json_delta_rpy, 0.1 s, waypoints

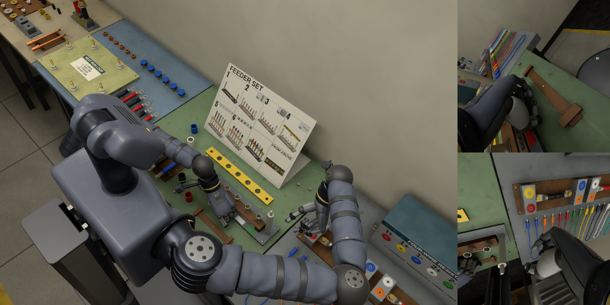R 414 -252 960, -70 47 -53, 19 -60 -78, 19, tips 15 23 124, 15 70 125, 7 43 74, -10 40 66, -21 39 60. L 326 -19 796, 12 -3 -99, 27 96 0, 11, tips 17 -29 107, 18 -65 107, 6 -43 74, -10 -40 66, -21 -39 60. Base. Camera -94 -491 2027, 42 43 -80, 72 -70 0

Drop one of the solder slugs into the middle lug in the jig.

{"right": {"position": {"x": -0.1, "y": 0.1, "z": 0.1}, "thumb": {"thumb_x": 0.4, "thumb_y": 0.1, "thumb_z": 0.0}, "index": {"index_x": 0.4, "index_y": 0.8, "index_z": 0.0}, "middle": {"middle_x": -0.1, "middle_y": 0.3, "middle_z": -0.7}, "ring": {"ring_x": -0.1, "ring_y": 1.0, "ring_z": -1.0}, "little": {"little_x": 0.0, "little_y": 0.0, "little_z": -0.1}}, "left": {"position": {"x": -0.1, "y": 0.6, "z": -1.3}, "rotation": {"roll": 0.1, "pitch": 0.1, "yaw": 0.8}, "grip": 0.08, "thumb": {"thumb_x": -0.1, "thumb_y": -4.0, "thumb_z": -0.1}, "index": {"index_x": 0.0, "index_y": 2.9, "index_z": 0.8}, "middle": {"middle_x": 0.0, "middle_y": 0.0, "middle_z": 0.1}, "ring": {"ring_x": -0.1, "ring_y": 0.0, "ring_z": -0.8}, "little": {"little_x": 0.3, "little_y": 0.0, "little_z": 0.1}}}
